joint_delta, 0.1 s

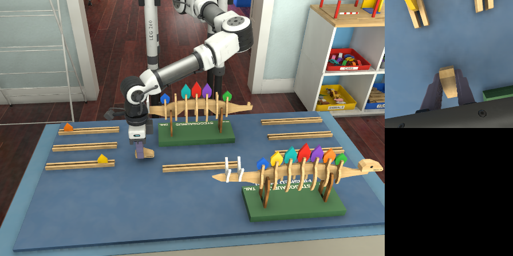R joints -26 89 106 95 93 75 19, 731 -190 42, 0 0 -100, -100 -1 0, 21. Torso joints 660. Base. Camera 1569 -99 739, -81 7 -59, 8 100 1

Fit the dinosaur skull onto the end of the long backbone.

R482532467516452536514479 B500500500
